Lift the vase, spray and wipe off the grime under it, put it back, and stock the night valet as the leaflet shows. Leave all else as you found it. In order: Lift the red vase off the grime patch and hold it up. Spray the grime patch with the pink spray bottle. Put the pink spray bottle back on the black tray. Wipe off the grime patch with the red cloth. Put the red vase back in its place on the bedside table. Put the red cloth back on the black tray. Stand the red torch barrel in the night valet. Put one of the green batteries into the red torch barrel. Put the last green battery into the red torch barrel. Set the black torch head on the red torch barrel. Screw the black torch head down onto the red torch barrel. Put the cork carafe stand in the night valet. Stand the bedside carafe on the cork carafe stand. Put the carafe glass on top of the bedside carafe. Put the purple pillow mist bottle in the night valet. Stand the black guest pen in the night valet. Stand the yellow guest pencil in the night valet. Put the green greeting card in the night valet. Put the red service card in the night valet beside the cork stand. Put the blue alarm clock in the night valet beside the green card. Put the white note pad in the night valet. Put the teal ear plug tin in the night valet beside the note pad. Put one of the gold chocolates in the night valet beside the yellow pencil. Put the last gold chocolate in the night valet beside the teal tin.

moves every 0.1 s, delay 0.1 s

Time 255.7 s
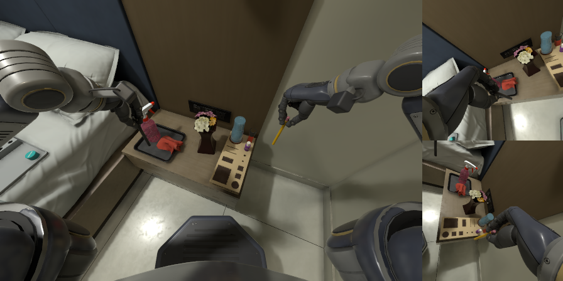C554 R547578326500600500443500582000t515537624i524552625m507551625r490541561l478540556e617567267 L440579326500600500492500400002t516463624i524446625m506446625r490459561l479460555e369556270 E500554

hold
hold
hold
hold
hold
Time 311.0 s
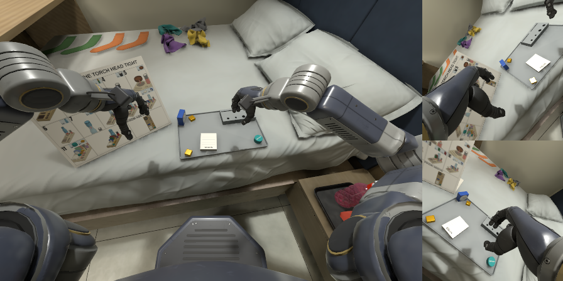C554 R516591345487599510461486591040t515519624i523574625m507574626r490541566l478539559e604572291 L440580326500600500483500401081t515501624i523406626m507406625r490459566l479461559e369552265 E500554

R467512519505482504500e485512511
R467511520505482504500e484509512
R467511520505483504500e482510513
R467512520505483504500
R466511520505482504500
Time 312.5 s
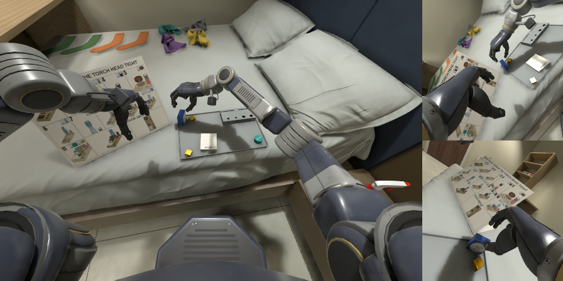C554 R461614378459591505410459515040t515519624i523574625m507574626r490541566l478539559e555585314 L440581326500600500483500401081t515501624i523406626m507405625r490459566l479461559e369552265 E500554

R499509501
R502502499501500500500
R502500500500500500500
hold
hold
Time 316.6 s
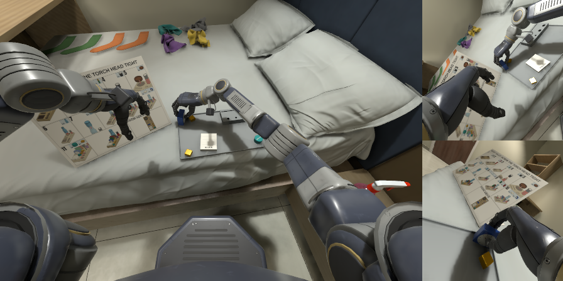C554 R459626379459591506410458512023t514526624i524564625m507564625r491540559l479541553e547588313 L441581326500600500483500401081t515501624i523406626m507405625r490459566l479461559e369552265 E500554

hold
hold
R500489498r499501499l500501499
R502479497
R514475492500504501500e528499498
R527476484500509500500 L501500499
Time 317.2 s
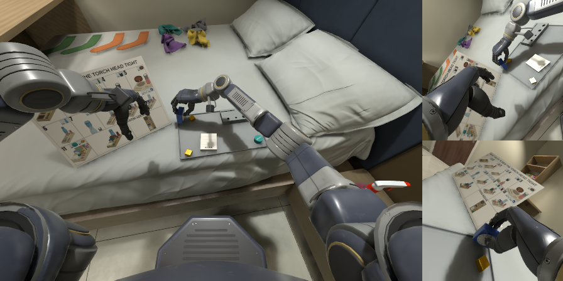C554 R460620378458591506410458513023t515526624i524564625m506564625r490542557l478541551e549588313 L441581326500600500483500401081t515501624i523406626m507405625r490459566l479461559e369552265 E500554

R536479478500511500500 L509506502500506500500
R539481475500512501500 L518514506500514500500
R540482474500512501500e550506477 L523519509500517500500
R539481473500512500500 L523520509501518500500
R540481473499512500500 L523519508501518500500
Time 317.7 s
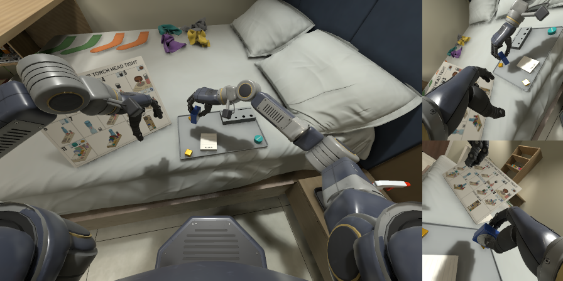C554 R480609367460590516416457532023t515526624i524564625m506564625r490542556l478541551e577591304 L448587329500600499463499407081t515501624i523406626m506405625r490459566l479461559e370557270 E500554

R540482473499512500500 L523519508500518500500e508513517
R540483474499513500500 L523519509500518500500e510512518
R540482474499513500500 L523519508501517500500e510514517
R540482474500512499500 L522519508501517500500e511514517
R540482474500512499500 L522519508500518499500e512514517
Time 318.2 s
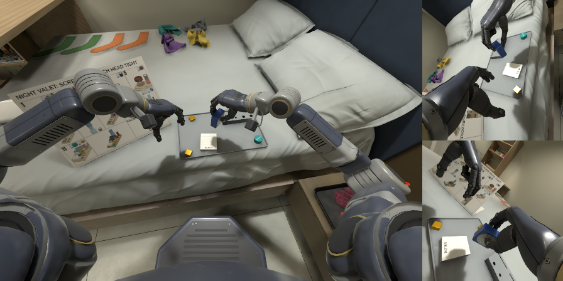C554 R503599353465590525427457553023t515526624i524564625m506564625r490542556l478541551e597593286 L461599334500600500434500425081t515501624i523406626m506405625r490459566l479461559e375565280 E500554

R540482475499512500500 L523520509500518499500
R540482475499512500500 L522519509501517500500
R540483475499513499500e516497464 L522519508501517500500
R540482475500513499500e515495462 L522519508500518500500
R540482475500512500500e511495461 L522519509500518500500
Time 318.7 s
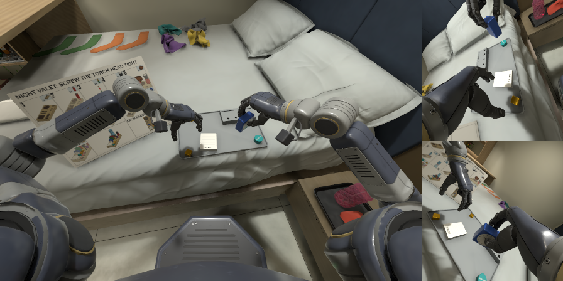C554 R525590339472590533442457569023t515526624i524564625m506564625r490542556l478541551e608593266 L473610340500600500412500452081t515501624i523406626m506405625r490459566l479461559e383573290 E500554

R540483475499512500500t500521494r500501499 L522519509501518500500
R540482475499513499500 L522519508501518499500
R539482475499512499500 L522519508500517499500
R526488483500508499500 L522519509500517500500
L521519509501517500500
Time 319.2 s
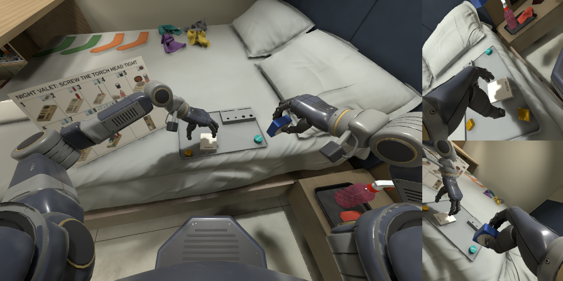C554 R546581326481590538459457581023t514526624i524564625m506564625r490543556l478541551e612592243 L486621345500600499401500485081t515501624i523406626m506405625r490459566l479461559e395579300 E500554

R501499499499500500500 L515513506501512500500
L506505503501506500500e508499506
L501501500
hold
hold
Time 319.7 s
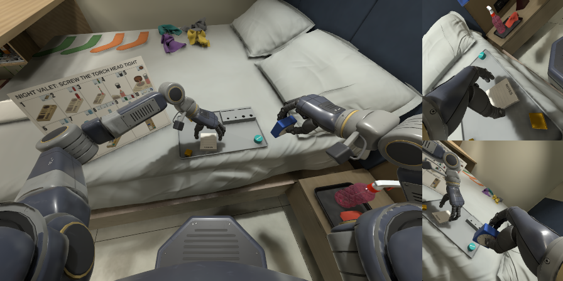C554 R547580326481591538460458581023t514526624i524564625m506564625r490543556l478541551e612591241 L491626347500600500400500500081t515501624i523406626m506405625r490459566l479461559e403580306 E500554

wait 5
L499499500
hold
L499499499
Ri499493498m500489495
L499500499
L499505499
L499512499
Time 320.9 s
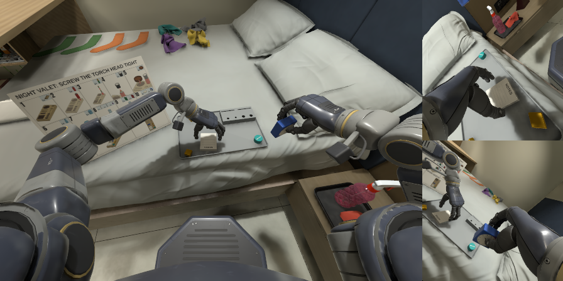C554 R547580326481591538460458581023t514526624i524564625m507564625r490543556l478541551e612591241 L491626347500600500400500500081t515501624i523406626m506405625r490459566l479461559e403580305 E500554

L499515500
L499514500500501500500
L500510499
L500505499
hold
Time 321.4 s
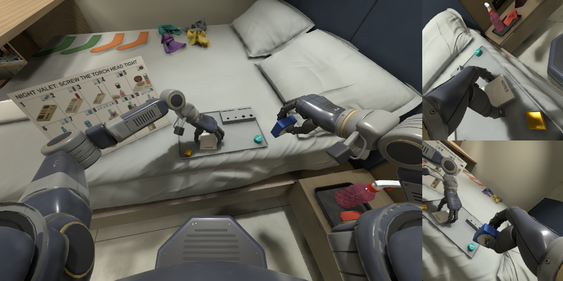C554 R547580326481591538460458581023t514526624i524564625m507564625r490543556l478541551e612591241 L491632347500600500400500501081t515501624i523406626m506405625r490459566l479461559e403584304 E500554

hold
Lt500495500i500503500m500505500
hold
Li500503500m500505500
L500500499t500496500i500503500m500505500
Rt502521494 Lt500496500i500503500m500505500
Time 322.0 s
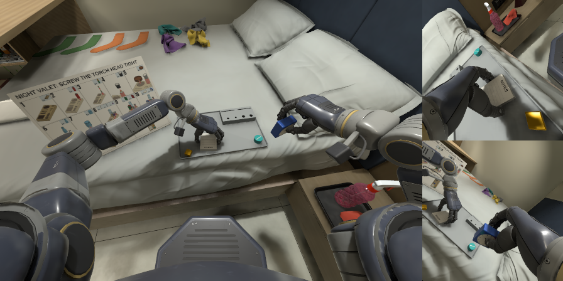C554 R547580326481591538460458581023t514526624i524564625m507564625r490543556l478541551e612591241 L491633347500600500400500501072t515497624i523409626m506410625r490459566l479461559e404585304 E500554

Lt500496500i500503500m500505500
Lt500501500i500503500m500499500
Li500504500m500499500
hold
Lt500497500i500499500m500502500
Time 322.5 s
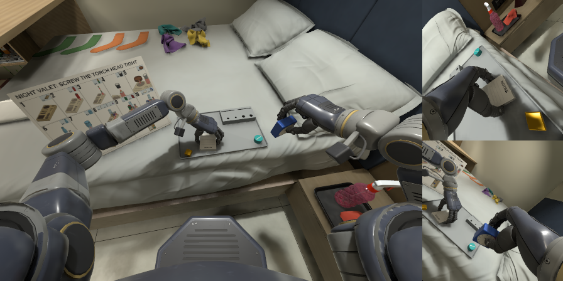C554 R547580326481591538460458581023t515525624i524564625m507563625r490543556l478541551e612591241 L491633347500600500400500501069t515497624i523413626m506412625r490459566l479461559e404585304 E500554

Lt500489500i500502500m500505500r500500498l500499499
Lt500482500i500505500m500508499r500500497l501500497
Lt501482499i500508500m500509499
Lt501482499i499509500m500510499r500500497l501499497
Lr500500497l501499497
hold
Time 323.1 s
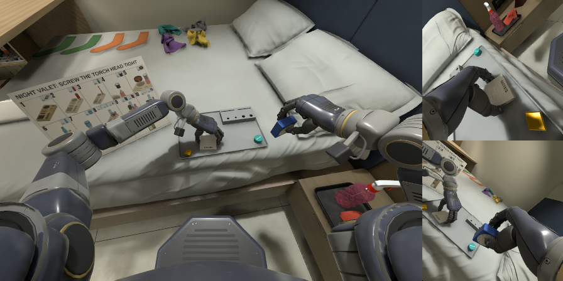C554 R547580326481591538460458581023t515525624i524564625m507563625r490543556l478541551e612591241 L491633347500600500400500501065t515493625i524413626m507413625r490460563l479461557e404585304 E500554

Lr500500497l500500498
L499496500
L499487500r500499497l500500498
L497478498500498500500e494488501
L489473494500492500500e485486496
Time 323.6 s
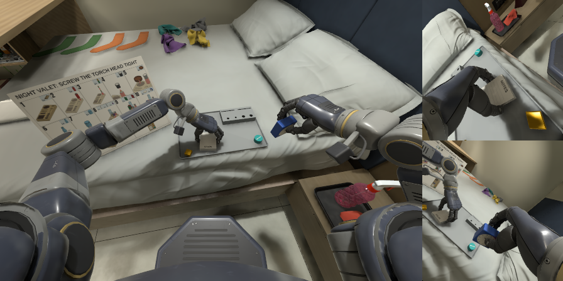C554 R547580326481591538460458581023t515525624i524564625m507563625r490543556l478541551e612591241 L491631348500600500400500501065t516493625i523413626m507413625r490459559l479460553e403584304 E500554

L482473492500487500500r500499498l500499499e477487489
L478476490500484500500
L477478490500483500500
L477479490499483500500
L477479490499483500500r499499499l500499499
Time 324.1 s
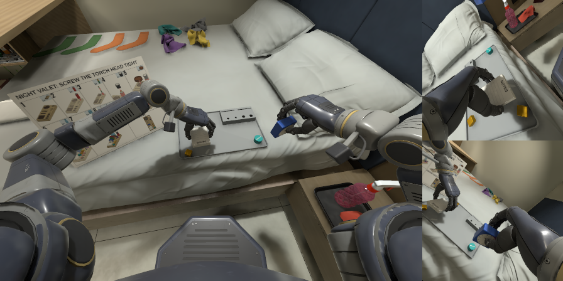C554 R547580326481591538460458581023t515525624i524564625m507563625r490543556l478541551e612591241 L481617344500600500403500476065t516493625i523413626m507413625r490458556l478459552e391577298 E500554

L477479490500483500500e479488481
L477479490500483500500e479486480
L477479489500483500500
L476479489500483500500
L477479490500483500500
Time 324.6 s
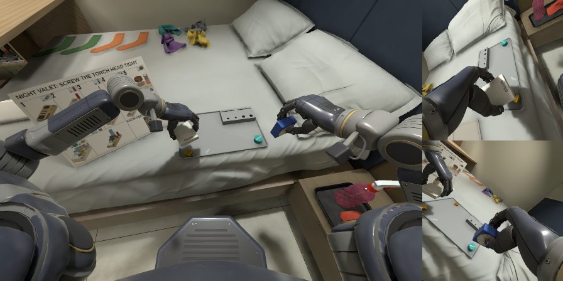C554 R547580326481591538460458581023t515525624i524564625m507563625r490543556l478541551e612592241 L468606338500600500416500446065t516493625i523413626m507413625r490457556l478458551e380571287 E500554

L477479490499483500500
L477479490499483500500
L477479490500483501500e489481482
L477479489500483501500e489482481
L477479489500483500500e491483480
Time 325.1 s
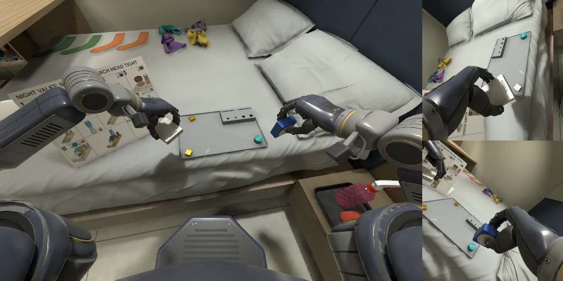C554 R547580326481591538460458581023t515525624i524564625m507563625r490543556l478541551e612592241 L455594333500600500438500421065t516493625i523413626m507413625r490457556l478458551e373563276 E500554

L477479490500484500500
L477479490499484500500
L477479490499483500500
L481482491500485500500
L490491495
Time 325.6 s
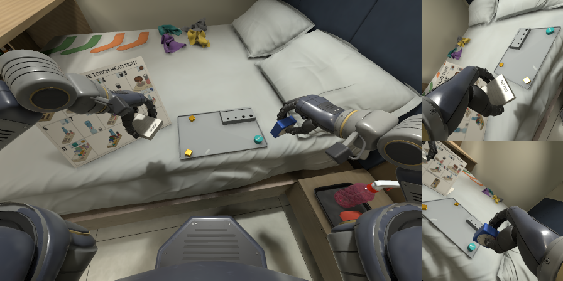C554 R547580326481591538460458581023t515525624i524564625m507563625r490543556l478541551e612592241 L442583327501600500467500406065t516493625i523413626m507413625r490457556l478458551e368555265 E500554

hold
hold
L500499499
B499499498
B497494492
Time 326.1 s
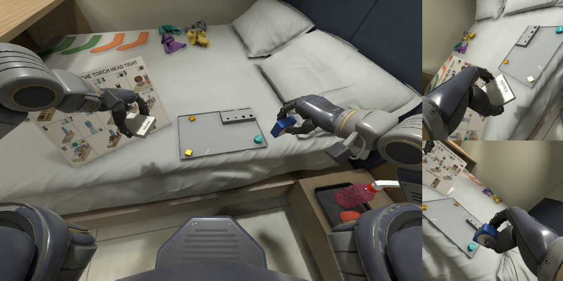C554 R547580326481591538460458581023t515525624i524564625m507563625r490543556l478541551e612592241 L440581326500600500473500404065t516493625i523413626m507413625r490457556l478458551e368554262 E500554

B492487483
Ri499494498m498488495 B487479473
B482471463
B478465454
B474460447
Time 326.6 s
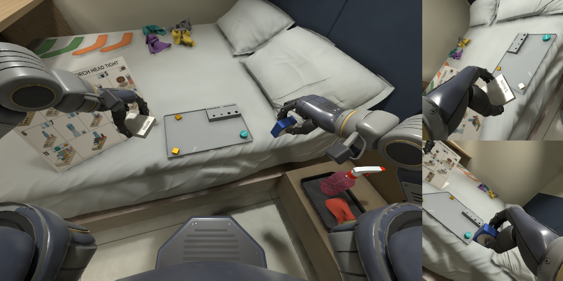C554 R548580326481591538460458581023t515525624i524564625m506563625r490543556l478541551e613592240 L440581326501600500473500404065t516493625i523413626m507413625r490457556l478458551e369554262 E500554

B471455440
B468451434
B466448430
L501499499 B464445427
B463444425
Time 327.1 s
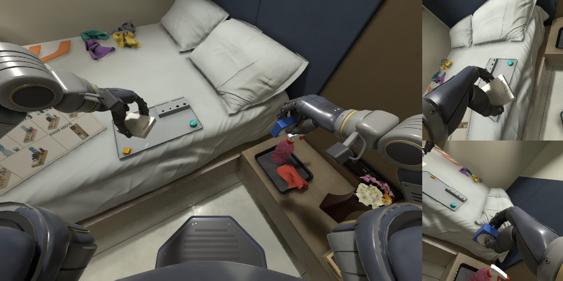C554 R547580326481591538460458581023t515525624i524564625m506563625r490543556l478541551e612592240 L440581326500600500473500404065t516493625i523413626m507413625r490457556l478458551e368554262 E500554

B462444424
B462445425
B464447428
B466449431
L498500500500499500500 B469452436
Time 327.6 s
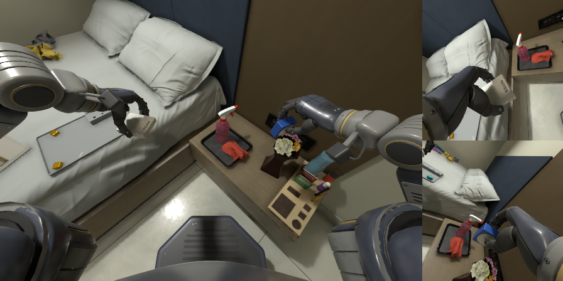C554 R547580326481591538460458581023t515525624i524564625m506563625r490543556l478541551e612592241 L440580326500600500473500404065t516493625i523413626m507413625r490457556l478458551e367553262 E500554

L499500499 B472457442
Rt500521494m500489495 B476463450
B480468458
B485475467
B489482476
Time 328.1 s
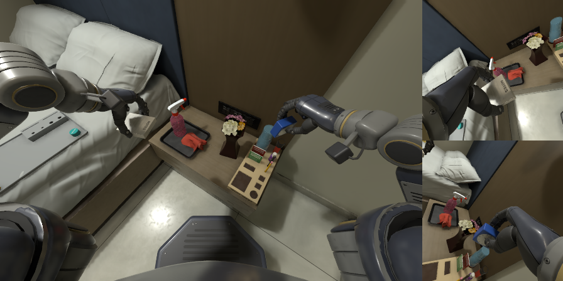C554 R547580326481591538460458581023t515525624i524564625m506563624r490543556l478541551e612592241 L440581326500600500474500403065t516493625i523413626m507413625r490457556l478458551e368553263 E500554

B494489486
hold
hold
hold
hold
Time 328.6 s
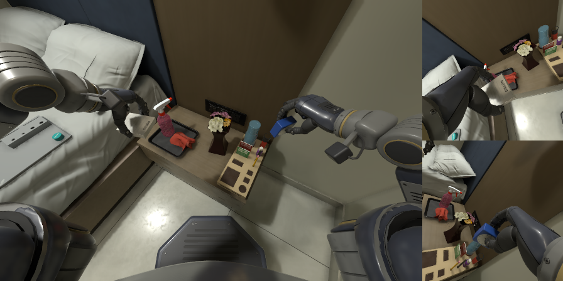C554 R547580326481591538460458581023t515525624i524564625m506563624r490543556l478541551e612592241 L440581326500600500474500403065t516493625i523413626m507413625r490457556l478458551e368553263 E500554

hold
Re502496498
Re508483491
Re512470485
Re512464483
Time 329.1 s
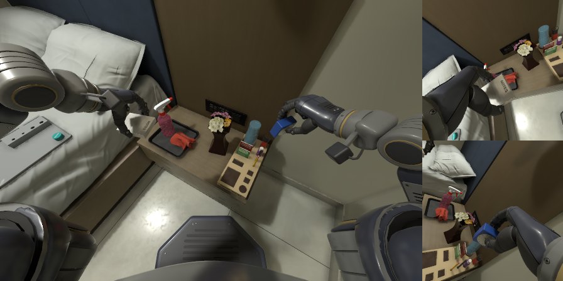C554 R547580326481591538460458581023t515525624i524564625m506563624r490543556l478541551e614588239 L440581326500600500474500403065t516493625i523413626m507413625r490457556l478458551e368553263 E500554

Re510462483
Re508461484
Re506461485
Rt499521494e503459487
Re501458488
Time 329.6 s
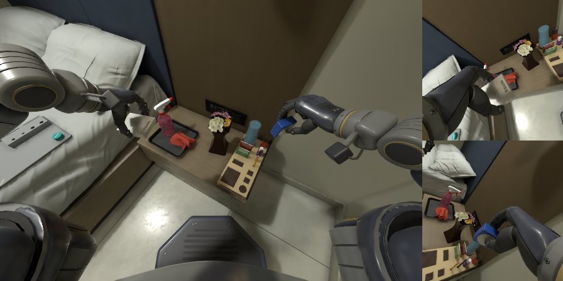C554 R547580326481591538460458581023t515525624i524564625m506563624r490543556l478541551e619567230 L440581326500600500474500403065t516493625i523413626m507413625r490457556l478458551e368553263 E500554

Re498459491
Re496460492
Re494460493
Re495473496
hold
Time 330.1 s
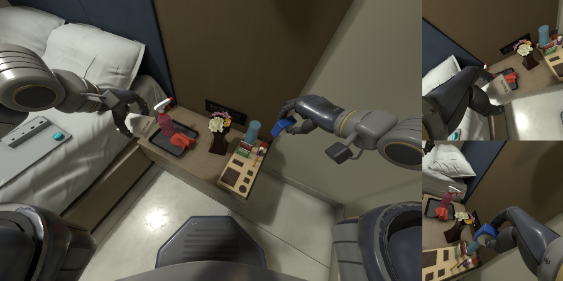C554 R547580326481591538460458581023t514525624i523563625m506563624r490543556l478541551e617544225 L440581326500600500474500403065t516493625i523413626m507413625r490457556l478458551e368553263 E500554

hold
R498512502500504500500e503500509
R494523504500508500500e509518520
R492526504500509501500
R493528506501510501500
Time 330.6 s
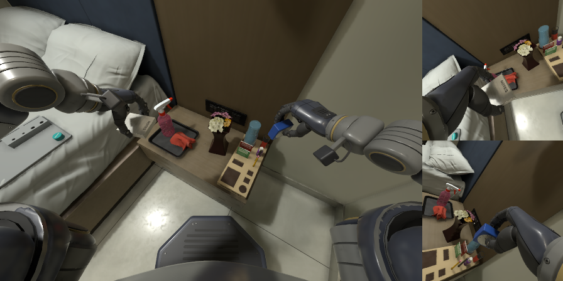C554 R546586327483591538465458584023t514525624i523563625m506563624r490543556l478541551e619545229 L440581326500600500474500403065t516493625i523413626m507413625r490457556l478458551e368553263 E500554

R492534507501513500500
R490539508501515500500
R490542510501516500500e479575528
R489544510500516500500e471567522
R488545510500517501500e465561516
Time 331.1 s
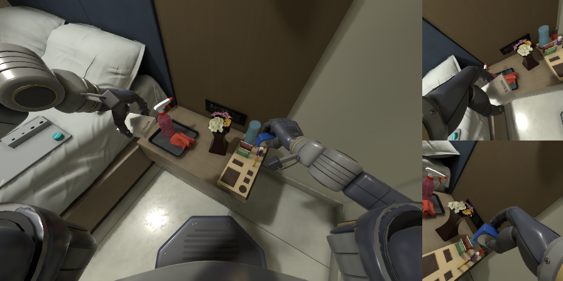C554 R541606331491590542488457589023t514525624i523563625m506563624r490543556l478541551e615585244 L440581326500600500474500403065t516493625i523413626m507413625r490457556l478458551e368553263 E500554

R488546510501517501500e462553511
R488546510501516500500e462544507
R488546510501516500500e461538506
R489546510501517501500t501521494i499494499e460533504
R489546510501517501500
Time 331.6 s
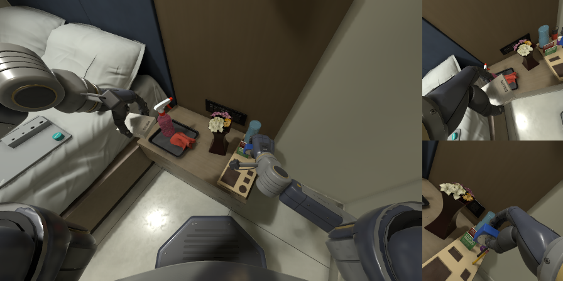C554 R535632337503590543517457589023t514525624i523563625m506563624r490543556l478541551e595613250 L440581326500600500474500403065t516493625i523413626m507413625r490457556l478458551e368553263 E500554

R488545510500516501500
R489544509500515501500
R492542507500512500500
R495537504500508500500
R498522502501504500500
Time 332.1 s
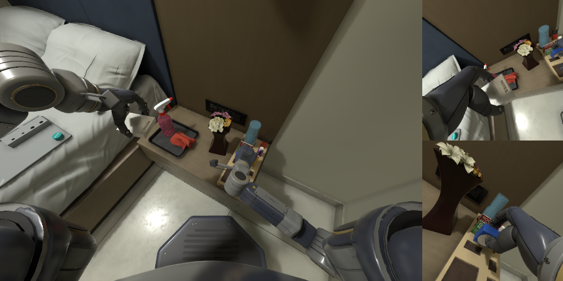C554 R530658342514590541543457580023t514525624i523563625m506563624r490543556l478541551e572626249 L440581326500600500474500403065t516493625i523413626m507413625r490457556l478458551e368553263 E500554

R500508500
hold
hold
Li500509500m499510499
hold
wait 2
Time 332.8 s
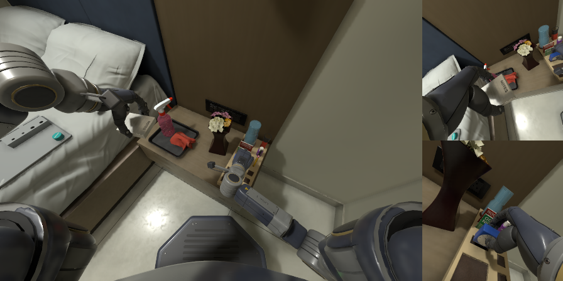C554 R529664343516590541546457578023t514525624i523563625m506563624r490543556l478541551e568628249 L440581326500600500474500403065t516493625i524413626m506413625r490457556l478458551e368553263 E500554

hold
R500500500t502522494
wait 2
R500500500500500501500
R500502500502501502500
R501504500503502503500
R501504500502501502500
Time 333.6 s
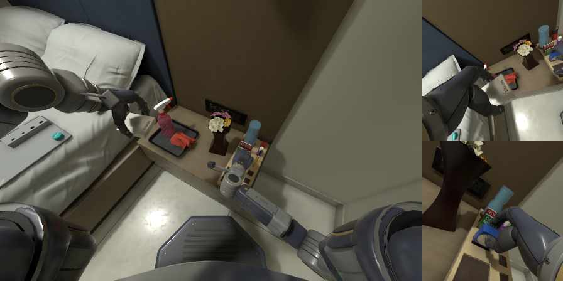C554 R529665343514589542547456577023t514525624i523563625m506563624r490543556l478541551e568628249 L440581326500600500474500403065t516493625i524413626m506413625r490457556l478458551e368553263 E500554

R500503500501500501500
R501502497
R502501495
R502500498497500500500
R500500502494500501500
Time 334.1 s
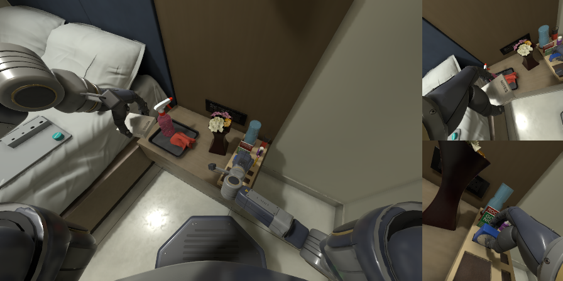C554 R529667343513589543548456576023t514526624i523563625m506563624r490543556l478541551e570627249 L440581326500600500474500403065t516493625i524413626m506413625r490457556l478458551e368553263 E500554

R499501505492500501500e478506491
R500502506491500500500
R501501503494500500500
hold
R500499500
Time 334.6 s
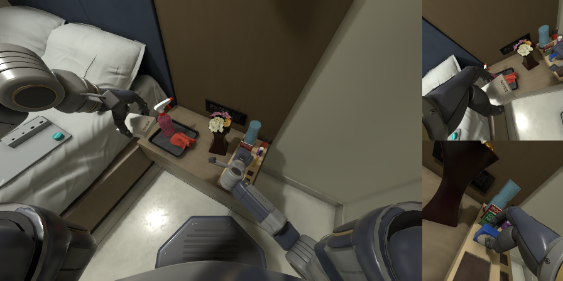C554 R529668344513594531548467581023t514526625i523564625m506563624r490543556l478541551e560630246 L440581326500600500474500403065t516493625i524413626m506413625r490457556l478458551e368553263 E500554

hold
hold
R500501500
R500502500t501516496i499495499m500492497
Rt500506499i500498500m500497499
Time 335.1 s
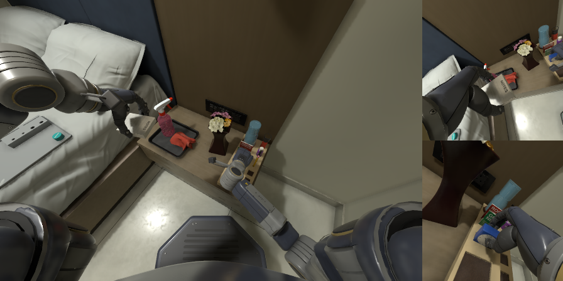C554 R529668345513594531548467581023t514526625i523564625m506563624r490543556l478541551e560630245 L440581326500600500474500403065t516493625i524413626m506413625r490457556l478458551e368553263 E500554

Rt500499500i500501500m500501500
Rt500498500i500502500m500502500
Rt500497500i500504500m500503500
Rt500496500i500504500m500504500
R501500499t501497500i500506500m500505500r500500503l500500503
Rt501499500r500499504l500499503
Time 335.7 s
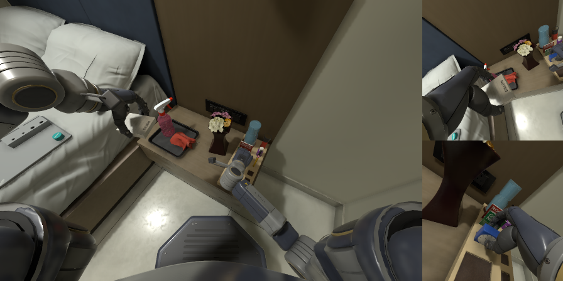C554 R529668345512594531548467581032t514521625i523568626m506568625r490543556l478541551e560630245 L440581326500600500474500403065t516493625i524413626m506413625r490457556l478458551e368553263 E500554

R501500500t501501500m500503501r500498507l501498506
Rr500499504
Rr500501504l500500503
Rr500500502l500500502e508499507
Rr500500502l500500502e518496516
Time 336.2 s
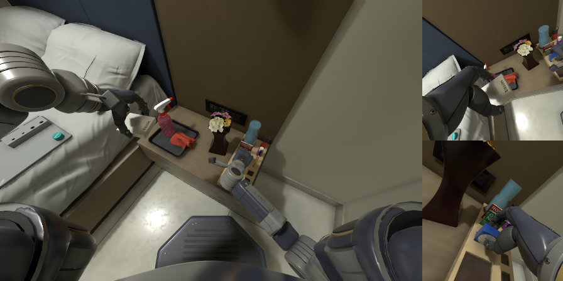C554 R529669345513594531548467581035t515521625i523572626m506572626r490542563l479540557e560630245 L440581326500600500474500403065t516493625i524413626m506413625r490457556l478458551e368553263 E500554

Re522493522
Rr500499501e523491525
Rr500499501e523489528
Re521487530
Rr500500501e519485530
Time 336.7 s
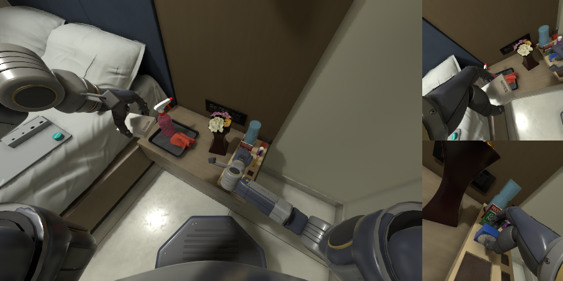C554 R529669345513594531548467581035t515521625i523572626m506572626r490540565l479540559e572626257 L440581326500600500474500403065t516493625i524413626m506413625r490457556l478458551e368553263 E500554

Re516484531 Lt499483499m500510498
Re514483532
R500499500e511481532
Re509479531
Re506478531
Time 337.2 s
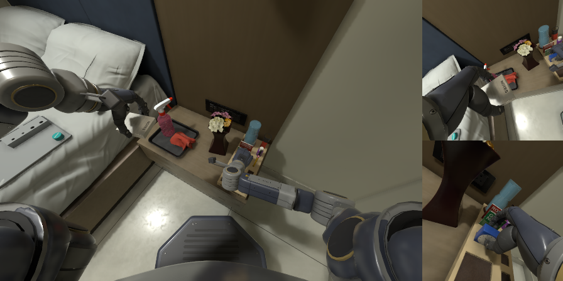C554 R529668345512594531548467581035t515521625i523572626m506572626r490540566l479540559e580616275 L440581326500600500474500403065t515493625i524413626m506414625r490457556l478458551e368553262 E500554

Re504478531
Re501477530 Lt501482499
Re498476529
Re495475529
Re493475528
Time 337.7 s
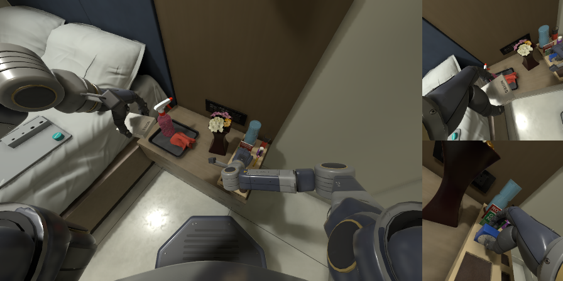C554 R529669345512594531548467581035t515521625i523572626m506572626r490540566l479540559e582604291 L440581326500600500474500403065t515493625i524413626m506414625r490457556l478458551e368553262 E500554

R500497500e491476525 L501500499
R500480500e498476518 L512512499500494500500
R501460499e508476511 L526527499500488500500
R504450497498499501500e517474505 L534534499500485500500
R507449494497497501500e522471501 L535536499500484499500
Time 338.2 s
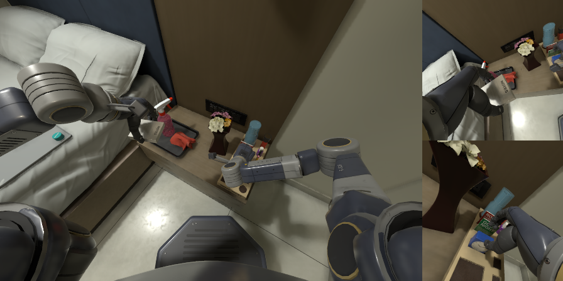C554 R529657344512594531548467581035t515521625i523572626m506572626r490540566l479540559e581590303 L447589326500600499486499401065t515493625i524413626m506414625r490457556l478458551e370551268 E500554

R510450491495495501500e526468497 L534536499500484499500t502482499
R512451489494493501500e528466492 L533535499500484499500
R513451488494492501500e530465487 L534535499500483499500
R513451488493492501500e530464483 L534535499500483499500
R513451488493493501500e528465480 L534535499500484499500
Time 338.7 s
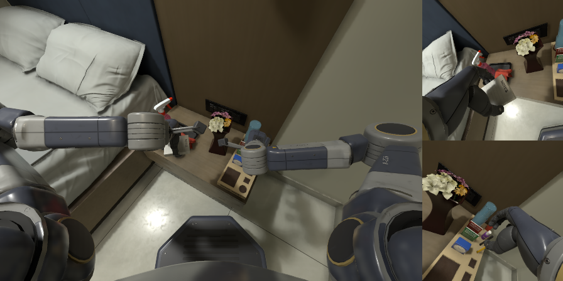C554 R535629338507597522539477589035t515521625i523572626m506572626r490540566l479540559e596571300 L466609326502600499517499401065t516493625i524413626m506414625r490457556l478458551e388552298 E500554

R513451488494493501500e526466476 L534535499500484499500
R513451488493492501500 L533536498499484499500
R513451488493492502500e522469467 L533536498499484499500
R513451488493493502500 L533536499500484499500
R512451488493493501500 L533535499500484499500
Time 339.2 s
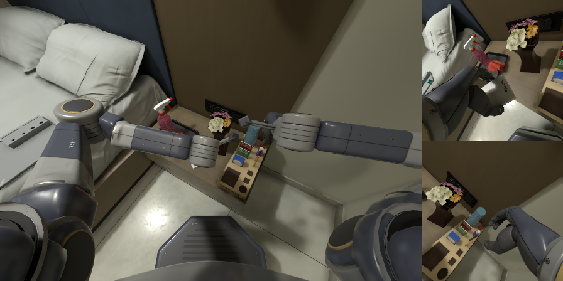C554 R542602332502599510526490596035t515521625i523572626m506572626r490540566l479540559e610553285 L485630326504600499546497411065t516494625i524413626m506414625r490457556l478458551e417568316 E500554

R512451488493492501500 L533536499500484499500
R512452488493492502500e508485473 L533535500500484499500
R507468491 L533535499500485499500
R502488496498498501500 L533535499500485499500e544520491
L532536499500484499500e544517488
